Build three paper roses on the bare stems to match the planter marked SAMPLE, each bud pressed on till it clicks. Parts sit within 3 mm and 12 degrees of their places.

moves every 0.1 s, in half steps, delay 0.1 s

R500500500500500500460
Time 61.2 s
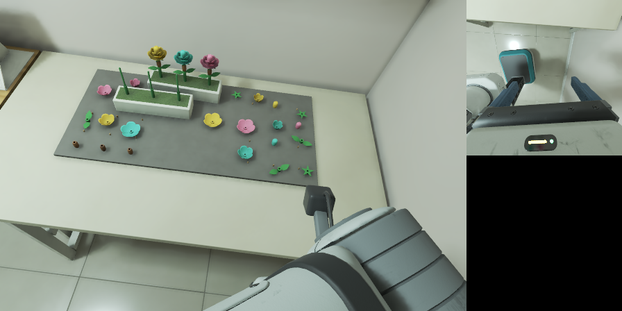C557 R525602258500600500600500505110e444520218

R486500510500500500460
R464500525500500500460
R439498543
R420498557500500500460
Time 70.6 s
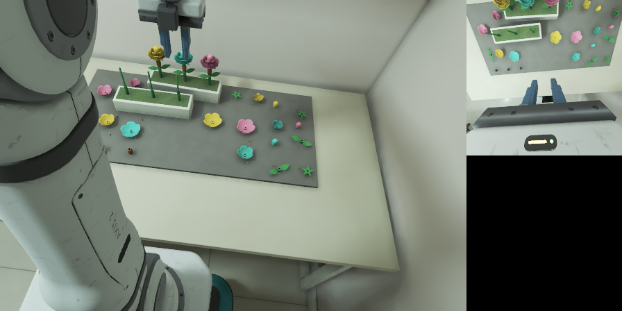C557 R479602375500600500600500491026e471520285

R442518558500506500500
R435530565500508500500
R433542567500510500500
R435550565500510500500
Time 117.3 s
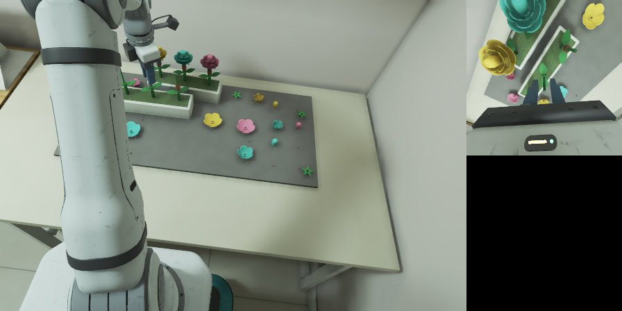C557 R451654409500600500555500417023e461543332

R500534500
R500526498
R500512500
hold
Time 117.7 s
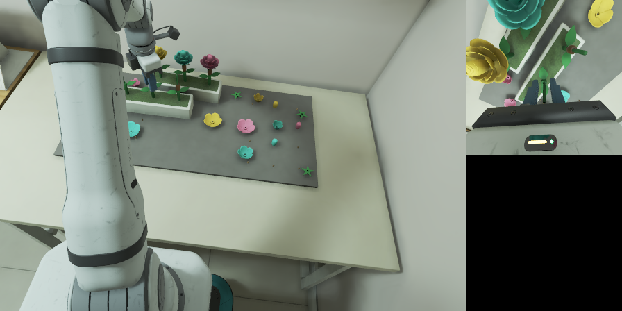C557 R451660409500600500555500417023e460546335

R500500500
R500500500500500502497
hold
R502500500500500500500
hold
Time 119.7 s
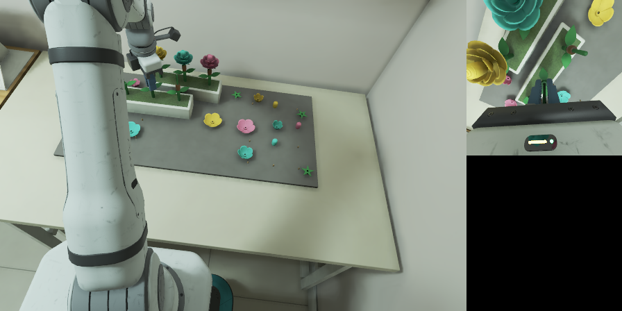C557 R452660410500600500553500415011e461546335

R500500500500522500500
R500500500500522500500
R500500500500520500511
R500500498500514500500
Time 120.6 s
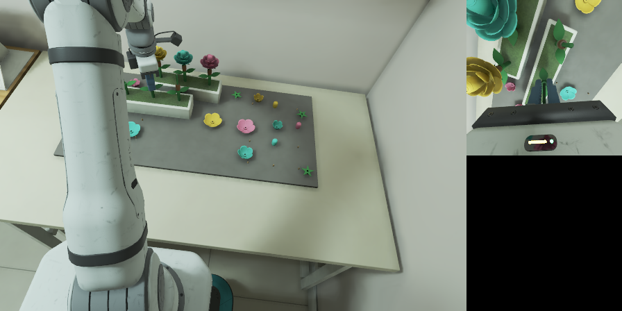C557 R452660409500600500535500406011e461546335

hold
hold
hold
R500478500
R500456500
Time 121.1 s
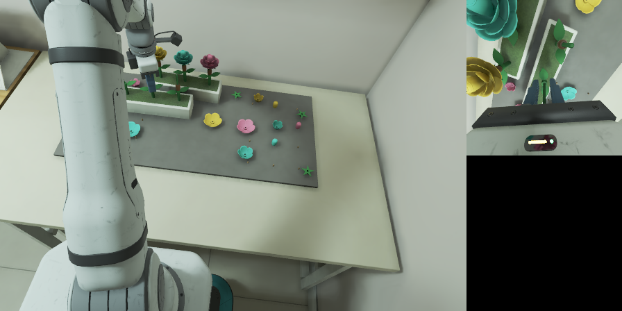C557 R452660409500600499535500406022e461546335

R500440500
R498438498500500500505
R493432491500498500500
R485430479500494500500
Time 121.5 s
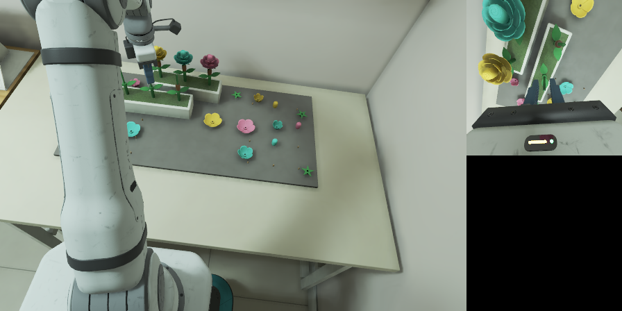C557 R452650409500600500535500406024e461543331

R466460448500486500500
R445500423500482500500
R433532407500478500500
R433542407500476500500
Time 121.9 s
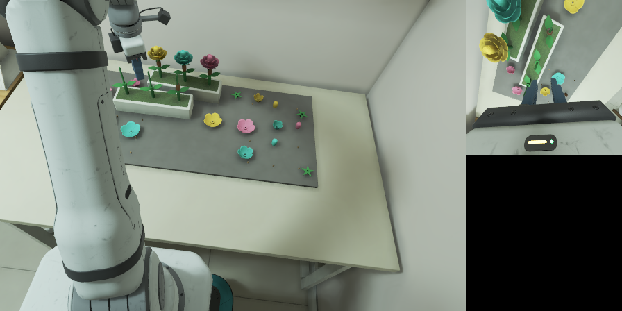C557 R445643401500600500542500409027e459536322

R437550409498476500500
R438554414498476500500
R440562418500476500500
R443566422500476500500
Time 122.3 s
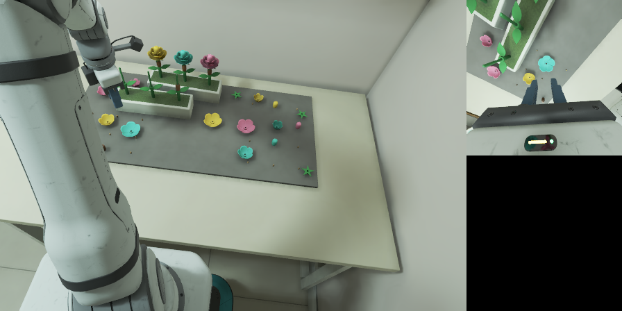C557 R432652382500600500557500417027e453532315

R452572432500480502500
R464572448500484502500
R479562468500488500500
R490544486
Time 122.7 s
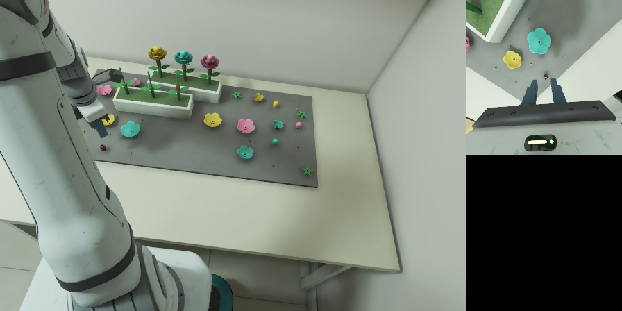C557 R422666369500600500568500426027e446534316

R496524497
hold
hold
hold
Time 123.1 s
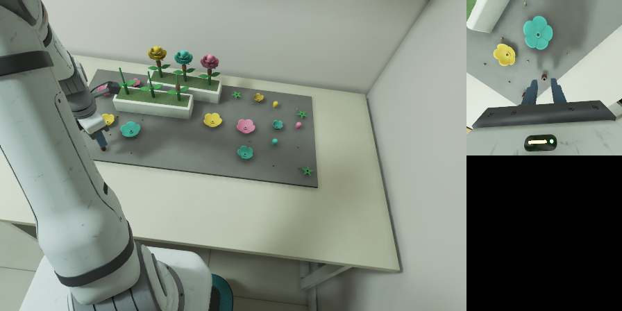C557 R421672367501600500570500428027e444537319

hold
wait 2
R500514500
R500530500
R498538498
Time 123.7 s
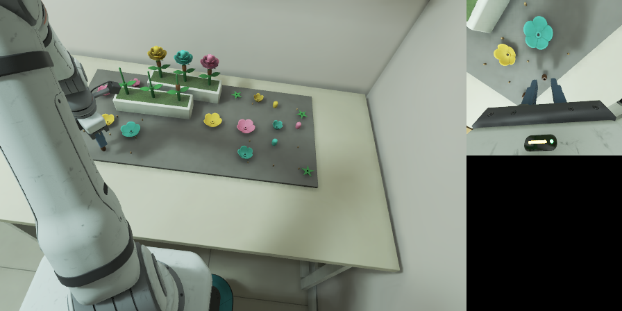C557 R421673367500600500570500428027e444537319

R498534498500500502497
R500524498
R502518500500500500500
hold
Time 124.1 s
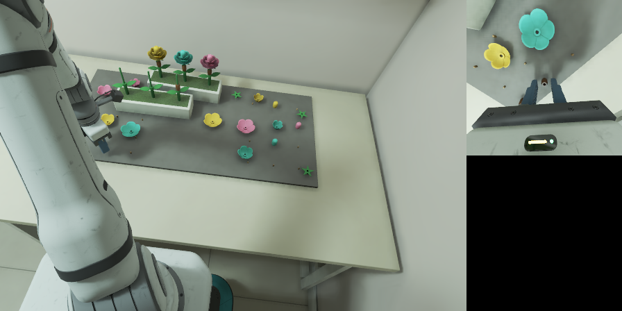C557 R421680367500600500570500428024e442541323

hold
hold
R500500500500500500497
hold
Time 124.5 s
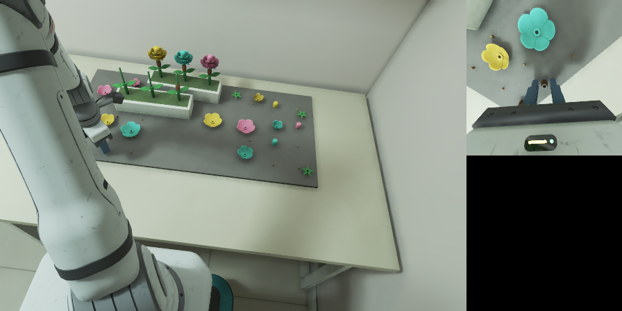C557 R421681367500600500570500428024e441542324

R500500500500500500497
hold
R500500500500500500497
hold
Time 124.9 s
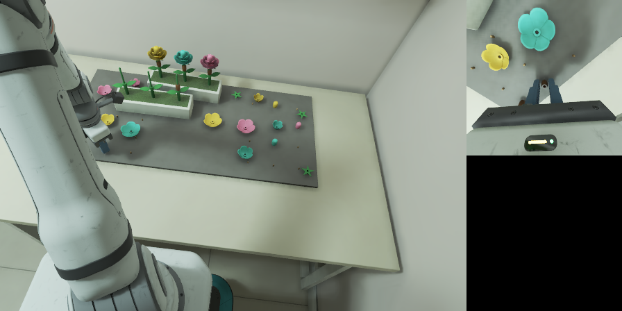C557 R421681367500600500570500428018e441542324

R500500500500500500497
hold
R500500498500500500497
hold
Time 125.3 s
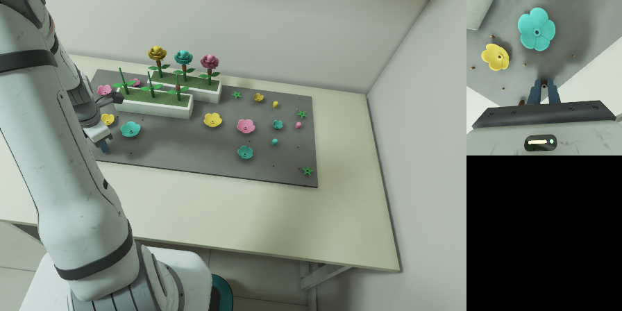C557 R421681367500600500570500428013e441542324

hold
hold
R500478502
R503454505
R513428520
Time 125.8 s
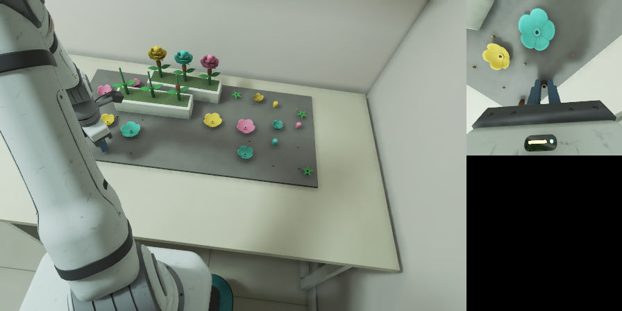C557 R421678367500600500570500428013e441541323

R527416535
R538412552
R545416562
R548422568
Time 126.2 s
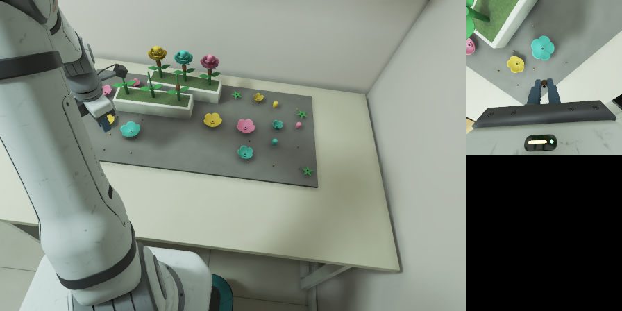C557 R427662375500600500570500428013e448534317

R551426573
R555430575
R557434578
R557440580
